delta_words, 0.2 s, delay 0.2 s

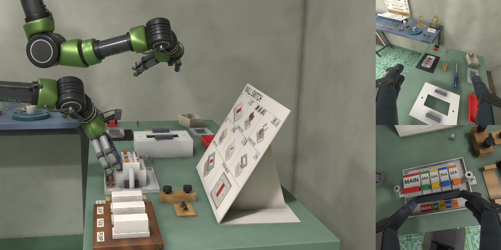R -196 400 1315, 45 89 10, 9 6 -99, 88, tips 0 -50 146, 12 50 147, -12 60 146. L -99 186 1661, -36 55 75, 90 0 44, 126, tips 0 75 145, 12 -74 147, -12 -74 146. Base. Camera 468, 0 22 98, 100 -2 0

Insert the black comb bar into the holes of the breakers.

R down 2 away 1 tipaway 0 open 11t500493500i500507500m500507500 L right 0t500499500i500500500m500501501 B500500500
